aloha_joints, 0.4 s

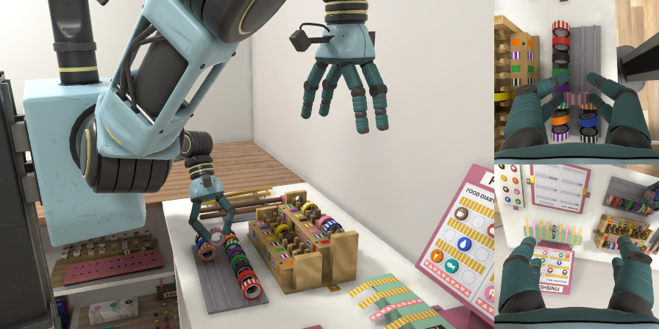R joints -11 133 36 104 -44 95 125, 392 -267 416, 0 0 -100, 0 100 0, 112, tips 19 -66 131, 19 66 131, -19 66 131, -19 -66 131. L joints 19 45 -44 137 62 -82 50, 303 50 100, -1 -51 -86, -97 23 -12, 25, tips 19 21 130, 19 -19 130, -19 -27 131, -19 27 131. Torso joints 709. Base. Camera -15 -735 532, 44 85 -30, 88 -47 -3
[0.332, 0.789, -0.762, 2.388, 1.085, -1.425, 0.878, 0.22, 0.019, 0.021, 0.130, 0.019, -0.019, 0.130, -0.019, -0.027, 0.131, -0.019, 0.027, 0.131, -0.201, 2.330, 0.635, 1.813, -0.765, 1.661, 2.182, 1.00, 0.019, -0.066, 0.131, 0.019, 0.066, 0.131, -0.019, 0.066, 0.131, -0.019, -0.066, 0.131, 0.709, 0.000, 0.000, 0.000]

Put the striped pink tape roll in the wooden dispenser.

[0.455, 0.802, -0.625, 2.190, 1.191, -1.359, 0.645, 0.22, 0.019, 0.021, 0.130, 0.019, -0.020, 0.130, -0.019, -0.020, 0.130, -0.019, 0.021, 0.130, -0.199, 2.329, 0.635, 1.814, -0.765, 1.662, 2.182, 1.00, 0.019, -0.066, 0.131, 0.019, 0.066, 0.131, -0.019, 0.066, 0.131, -0.019, -0.066, 0.131, 0.709, 0.000, 0.000, 0.000]
